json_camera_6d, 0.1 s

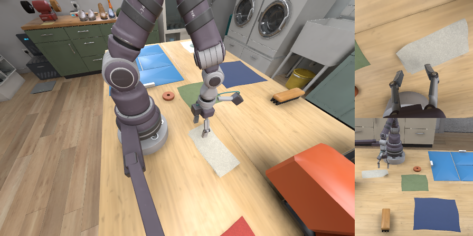R 78 30 405, 0 65 76, 34 72 -61, 52. Camera 382, 0 -64 -77
{"arm": {"position": [0.078, 0.030, 0.405], "rotation": [0.940, -0.264, 0.218, 0.342, 0.716, -0.609], "gripper": 0.052}}

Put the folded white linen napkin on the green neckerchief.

{"arm": {"position": [0.079, 0.028, 0.412], "rotation": [0.895, -0.343, 0.285, 0.446, 0.682, -0.580], "gripper": 0.052}}
